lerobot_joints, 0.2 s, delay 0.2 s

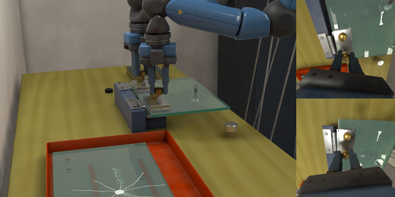R joints -20 9 95 0 -104 -82, 465 -72 116, 0 0 -100, -98 -22 0, 25. L joints -14 6 98 0 -105 85, 460 122 113, 0 0 -100, -94 33 0, 25. Torso joints 845. Base. Camera 747 1277 454, -21 -93 -30, -97 23 -3
{"right_j1.pos": -20.4, "right_j2.pos": 9.0, "right_j3.pos": 95.4, "right_j4.pos": 0.0, "right_j5.pos": -104.2, "right_j6.pos": -82.1, "right_grip.pos": 27, "left_j1.pos": -13.9, "left_j2.pos": 6.1, "left_j3.pos": 98.5, "left_j4.pos": 0.0, "left_j5.pos": -104.7, "left_j6.pos": 84.6, "left_grip.pos": 26, "t1.pos": 845.0, "forward.pos": 0.0, "left.pos": 0.0, "turn_left.pos": 0.0}

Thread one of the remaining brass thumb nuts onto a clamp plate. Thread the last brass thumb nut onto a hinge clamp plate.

{"right_j1.pos": -21.1, "right_j2.pos": 8.4, "right_j3.pos": 93.6, "right_j4.pos": 0.0, "right_j5.pos": -101.9, "right_j6.pos": -87.4, "right_grip.pos": 13, "left_j1.pos": -14.0, "left_j2.pos": 6.0, "left_j3.pos": 96.6, "left_j4.pos": 0.0, "left_j5.pos": -102.7, "left_j6.pos": 86.7, "left_grip.pos": 13, "t1.pos": 845.1, "forward.pos": 0.0, "left.pos": -0.1, "turn_left.pos": 0.0}
